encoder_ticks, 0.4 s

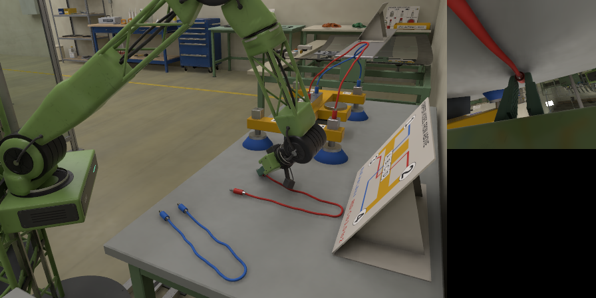R joints 17 48 109 40 63 20, 727 -55 8, -28 68 -68, -93 -38 0, 14. Torso joints 570. Base. Camera 413 -1002 533, 18 90 -40, 98 -21 -4
2237,2594,3290,2501,2770,2270,14,570,0,0,2048

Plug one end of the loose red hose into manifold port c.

2233,2570,3289,2489,2777,2286,0,570,0,0,2048
